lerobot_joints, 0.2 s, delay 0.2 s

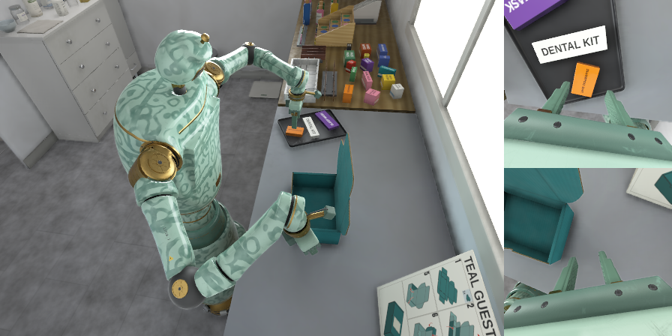R joints 61 53 -37 113 112 -119 50, 516 -274 152, 26 20 -94, 58 -82 -1, 39. L joints 65 77 -61 120 115 -108 72, 408 371 78, -1 0 -100, -7 -100 0, 64. Torso joints 265. Base. Camera 510 -737 927, -20 67 -72, 98 21 -7
{"right_j1.pos": 60.9, "right_j2.pos": 53.5, "right_j3.pos": -37.1, "right_j4.pos": 112.8, "right_j5.pos": 112.3, "right_j6.pos": -118.6, "right_j7.pos": 49.5, "right_grip.pos": 35, "left_j1.pos": 65.1, "left_j2.pos": 76.6, "left_j3.pos": -61.1, "left_j4.pos": 119.9, "left_j5.pos": 115.0, "left_j6.pos": -108.0, "left_j7.pos": 72.2, "left_grip.pos": 58, "t1.pos": 264.8, "forward.pos": 0.0, "left.pos": 0.0, "turn_left.pos": 0.0}

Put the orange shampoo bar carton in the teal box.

{"right_j1.pos": 60.9, "right_j2.pos": 53.5, "right_j3.pos": -37.1, "right_j4.pos": 112.8, "right_j5.pos": 112.3, "right_j6.pos": -118.6, "right_j7.pos": 49.5, "right_grip.pos": 35, "left_j1.pos": 59.2, "left_j2.pos": 74.7, "left_j3.pos": -62.4, "left_j4.pos": 115.9, "left_j5.pos": 106.3, "left_j6.pos": -100.2, "left_j7.pos": 66.1, "left_grip.pos": 58, "t1.pos": 264.8, "forward.pos": 0.0, "left.pos": 0.0, "turn_left.pos": 0.0}
